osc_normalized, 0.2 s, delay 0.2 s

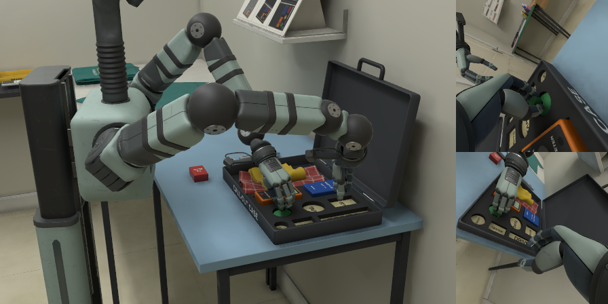R 559 -204 944, -1 0 -100, 17 98 0, 28, tips 12 19 105, 18 60 105, 3 60 105, -10 60 102. L 447 -77 852, 23 -9 -97, -34 93 -16, 14, tips 12 -24 104, 18 -50 105, 3 -52 105, -11 -45 102. Base. Camera 256 -1296 1484, 5 93 -37, 100 -6 -2

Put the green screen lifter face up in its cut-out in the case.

[0.000, 0.000, 0.000, 0.000, 0.000, 0.000, 0.29, 0.000, 0.000, 0.000, 0.000, 0.000, 0.000, 0.000, 0.000, 0.000, 0.000, 0.000, 0.000, 0.000, 0.005, -0.006, 0.000, 0.000, 0.000, 0.99, 0.000, 0.000, 0.000, 0.000, 0.000, 0.000, 0.000, 0.000, 0.000, 0.000, 0.000, 0.000, 0.000, 0.000, 0.000]
